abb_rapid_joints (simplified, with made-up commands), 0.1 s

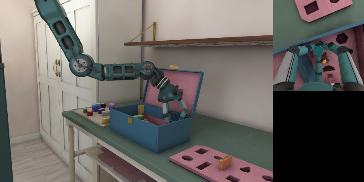R joints 32 20 74 -24 -44 -160, 497 -325 80, 7 -27 -96, -70 67 -24, 23, tips 0 -20 152, 18 10 152, -17 10 152. Torso joints 719. Base. Camera -109 -907 349, 57 80 -17, 82 -58 2
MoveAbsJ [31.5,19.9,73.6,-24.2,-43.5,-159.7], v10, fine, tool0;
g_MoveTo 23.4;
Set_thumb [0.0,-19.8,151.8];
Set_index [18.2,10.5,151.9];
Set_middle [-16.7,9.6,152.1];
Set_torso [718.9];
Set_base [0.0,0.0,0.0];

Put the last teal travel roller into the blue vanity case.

MoveAbsJ [32.0,19.8,73.2,-22.4,-42.8,-161.5], v80, fine, tool0;
g_MoveTo 8.8;
Set_thumb [0.0,-12.2,148.1];
Set_index [7.9,4.9,147.0];
Set_middle [-6.5,3.1,146.5];
